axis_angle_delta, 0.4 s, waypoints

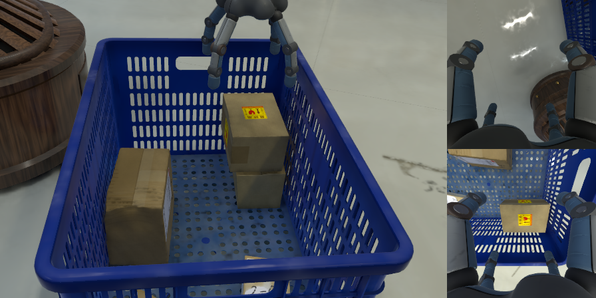R 534 -483 338, 1 0 -100, 90 43 1, 186, tips 0 -103 179, 102 0 179, -1 103 179, -102 0 179. L 585 -46 413, 0 0 -100, 0 -100 0, 195, tips 0 110 179, 110 0 179, 0 -110 179, -110 0 179. Camera 111 -1198 734, 38 71 -60, 90 -44 5

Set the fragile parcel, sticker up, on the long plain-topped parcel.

right position: -1.4 0.0 2.8; rotation: 0.21 0.71 0.68 0.7; gripper: 18.6; thumb: 0.0 0.0 0.0; index: -0.1 0.0 0.0; middle: 0.0 -0.1 0.0; ring: 0.1 0.0 0.1
left position: 0.0 0.0 0.0; rotation: -0.55 -0.84 -0.04 0.1
